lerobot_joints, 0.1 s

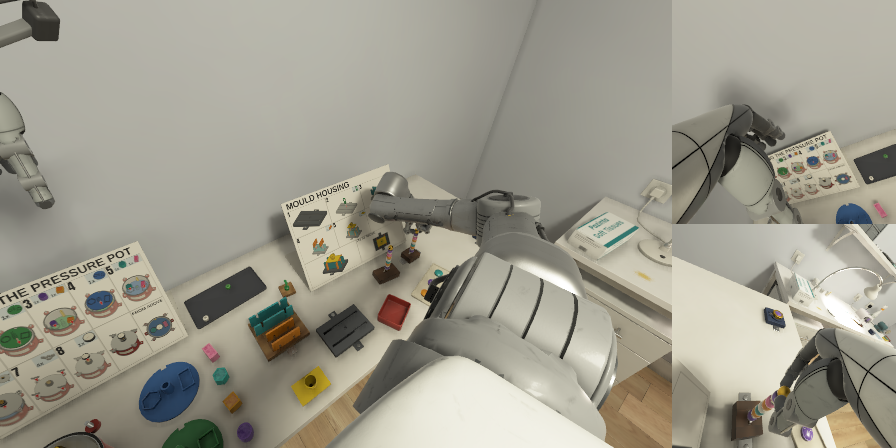R joints 3 69 -23 75 44 -93 136, 346 -807 123, -2 -3 -100, -71 -70 4, 2, tips 18 38 122, 19 63 123, 7 48 68, -11 46 60. L joints 109 33 -66 85 -105 94 -106, 595 -83 604, 0 0 -100, -100 0 0, 104, tips 9 10 133, 25 -112 135, 6 -113 135, -11 -113 131. Torso joints 897. Base. Camera 107 -70 803, 47 -59 -66, -78 -62 0
{"right_j1.pos": 2.8, "right_j2.pos": 69.1, "right_j3.pos": -23.1, "right_j4.pos": 75.1, "right_j5.pos": 44.0, "right_j6.pos": -92.8, "right_j7.pos": 135.8, "right_grip.pos": 2, "right_thumb_x.pos": 17.6, "right_thumb_y.pos": 37.6, "right_thumb_z.pos": 121.7, "right_index_x.pos": 18.7, "right_index_y.pos": 63.2, "right_index_z.pos": 123.4, "right_middle_x.pos": 7.3, "right_middle_y.pos": 48.2, "right_middle_z.pos": 68.2, "right_ring_x.pos": -10.6, "right_ring_y.pos": 45.9, "right_ring_z.pos": 60.3, "left_j1.pos": 108.8, "left_j2.pos": 32.9, "left_j3.pos": -65.6, "left_j4.pos": 84.7, "left_j5.pos": -104.9, "left_j6.pos": 93.9, "left_j7.pos": -106.4, "left_grip.pos": 100, "left_thumb_x.pos": 8.8, "left_thumb_y.pos": 9.9, "left_thumb_z.pos": 133.1, "left_index_x.pos": 24.9, "left_index_y.pos": -112.4, "left_index_z.pos": 134.9, "left_middle_x.pos": 6.5, "left_middle_y.pos": -112.6, "left_middle_z.pos": 135.3, "left_ring_x.pos": -11.4, "left_ring_y.pos": -113.3, "left_ring_z.pos": 131.3, "t1.pos": 896.6, "forward.pos": 0.0, "left.pos": 0.0, "turn_left.pos": 0.0}

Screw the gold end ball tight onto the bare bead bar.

{"right_j1.pos": 11.9, "right_j2.pos": 64.8, "right_j3.pos": -23.3, "right_j4.pos": 62.2, "right_j5.pos": 48.2, "right_j6.pos": -102.0, "right_j7.pos": 143.6, "right_grip.pos": 0, "right_thumb_x.pos": 18.1, "right_thumb_y.pos": 44.6, "right_thumb_z.pos": 119.2, "right_index_x.pos": 19.9, "right_index_y.pos": 55.3, "right_index_z.pos": 119.9, "right_middle_x.pos": 7.3, "right_middle_y.pos": 48.1, "right_middle_z.pos": 68.2, "right_ring_x.pos": -10.6, "right_ring_y.pos": 46.8, "right_ring_z.pos": 60.1, "left_j1.pos": 108.8, "left_j2.pos": 32.9, "left_j3.pos": -65.5, "left_j4.pos": 84.9, "left_j5.pos": -104.9, "left_j6.pos": 94.0, "left_j7.pos": -106.3, "left_grip.pos": 100, "left_thumb_x.pos": 8.8, "left_thumb_y.pos": 9.9, "left_thumb_z.pos": 133.1, "left_index_x.pos": 24.9, "left_index_y.pos": -112.4, "left_index_z.pos": 134.9, "left_middle_x.pos": 6.5, "left_middle_y.pos": -112.6, "left_middle_z.pos": 135.3, "left_ring_x.pos": -11.4, "left_ring_y.pos": -113.3, "left_ring_z.pos": 131.3, "t1.pos": 897.0, "forward.pos": 0.2, "left.pos": 0.0, "turn_left.pos": 0.0}
